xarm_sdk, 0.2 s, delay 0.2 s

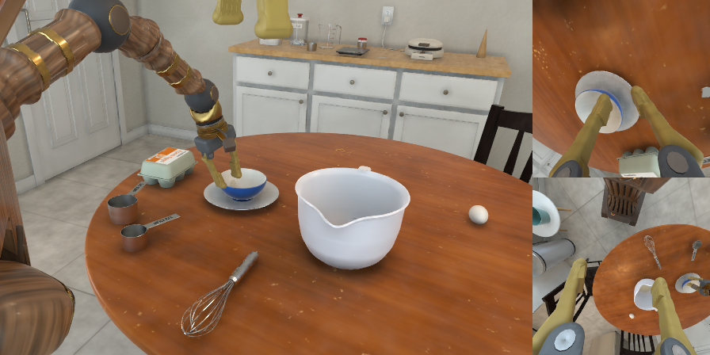R 358 66 517, 0 -1 -100, 0 100 -1, 100. L 514 603 111, 28 1 -96, -89 -36 -26, 32. Camera 206 -338 553, 36 84 -41, 92 -39 3
right.set_servo_cartesian([358.2, 65.7, 517.0, -179.7, -0.1, 180.0])
right.set_gripper_position(850)
left.set_servo_cartesian([513.9, 602.7, 111.1, -164.7, -5.5, -69.6])
left.set_gripper_position(272)

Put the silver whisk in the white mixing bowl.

right.set_servo_cartesian([358.4, 65.6, 517.2, -179.8, 0.0, 180.0])
left.set_servo_cartesian([507.0, 541.7, 113.2, -168.9, -2.3, -88.9])
left.set_gripper_position(289)
